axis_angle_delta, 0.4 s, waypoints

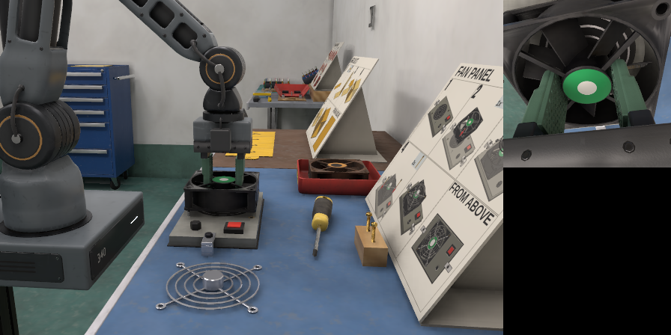R 389 5 68, 0 0 -100, 100 2 0, 43. Base. Camera 503 -768 288, -8 97 -25, 100 9 1

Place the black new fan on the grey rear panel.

position: -0.1 -0.2 0.0; rotation: 0.04 0.02 -1.00 0.4; gripper: 3.3
base: 0.0 0.0 0.0
